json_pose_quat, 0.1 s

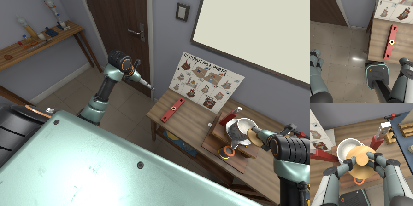R 459 -356 257, 55 -25 -79, -40 -92 1, 20, tips 0 -18 145, 12 19 146, -12 19 147. L 501 300 263, 37 -7 -93, -12 -99 2, 126, tips 0 95 132, 12 -94 134, -12 -94 134. Base. Camera 115 28 798, 48 21 -85, 41 -91 0
{"right": {"position": [0.459, -0.356, 0.257], "rotation": [0.072, 0.928, -0.190, 0.313], "gripper": 0.020, "thumb": [0.000, -0.018, 0.145], "index": [0.012, 0.019, 0.146], "middle": [-0.012, 0.019, 0.147]}, "left": {"position": [0.501, 0.300, 0.263], "rotation": [0.022, 0.980, -0.059, 0.188], "gripper": 0.126, "thumb": [0.000, 0.095, 0.132], "index": [0.012, -0.094, 0.134], "middle": [-0.012, -0.094, 0.134]}, "base": [0.000, 0.000, 0.000]}

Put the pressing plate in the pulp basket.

{"right": {"position": [0.502, -0.340, 0.259], "rotation": [0.052, 0.940, -0.124, 0.314], "gripper": 0.005, "thumb": [0.000, -0.001, 0.139], "index": [0.012, 0.007, 0.142], "middle": [-0.012, 0.004, 0.141]}, "left": {"position": [0.502, 0.299, 0.263], "thumb": [0.000, 0.096, 0.132], "index": [0.012, -0.094, 0.133], "middle": [-0.012, -0.094, 0.133]}}
